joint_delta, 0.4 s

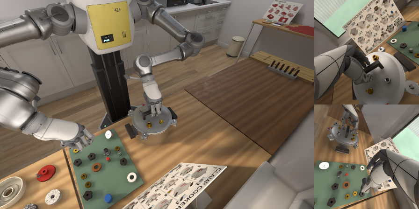R joints 41 85 -45 111 102 -50 -25, 587 -391 233, 0 0 -100, 58 81 0, 19, tips 16 26 122, 17 75 123, 7 47 80, -11 43 71. L joints 67 28 -83 117 28 -89 97, 564 -60 172, 2 -1 -100, -99 14 -2, 33, tips 14 -26 134, 26 -75 136, 7 -75 136, -11 -44 68. Torso joints 801. Base. Camera 956 -342 703, -55 44 -71, 61 79 2

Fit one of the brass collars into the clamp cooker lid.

R483489488484484509488501t500499499i500500500m500500500r500500500 L519541522541534507472499t500499500i500501500m500500500r500500504 B500500500
